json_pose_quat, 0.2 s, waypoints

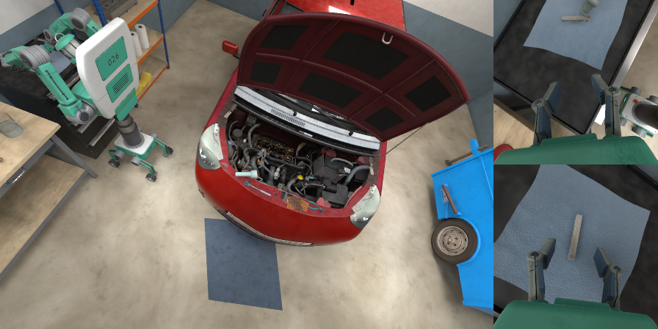R 621 -136 273, 54 21 -82, 38 -93 1, 63. L 516 95 350, 39 -50 -78, -79 -62 0, 50. Base. Camera -1120 897 1633, -2 -49 -87, -93 -31 19
{"right": {"position": [0.621, -0.136, 0.273], "rotation": [0.056, -0.935, -0.184, -0.298], "gripper": 0.063}, "left": {"position": [0.516, 0.095, 0.350], "rotation": [0.147, 0.848, -0.411, 0.301], "gripper": 0.050}, "base": [0.000, 0.000, 0.000]}

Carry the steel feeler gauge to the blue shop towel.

{"right": {"position": [0.584, -0.151, 0.322], "rotation": [0.057, -0.935, -0.183, -0.297], "gripper": 0.080}, "left": {"position": [0.515, 0.095, 0.350], "rotation": [0.146, 0.848, -0.411, 0.302]}}
